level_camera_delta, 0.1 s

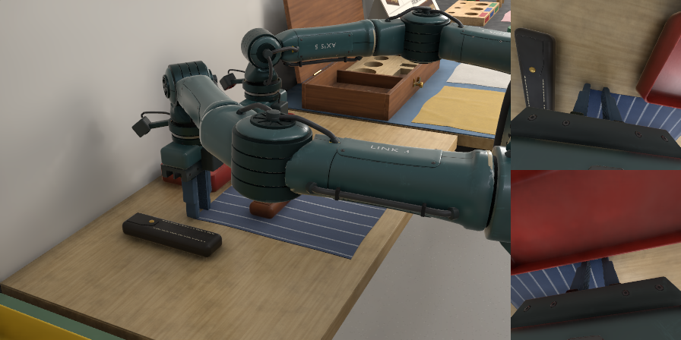R -3 499 1105, -2 100 -1, 48 1 88, 22. L -110 499 923, 0 100 1, 49 -1 87, 22. Base. Camera 513, -2 43 90, 100 4 0

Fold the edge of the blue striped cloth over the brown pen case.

R498505497500500500493 L500507502499500499493
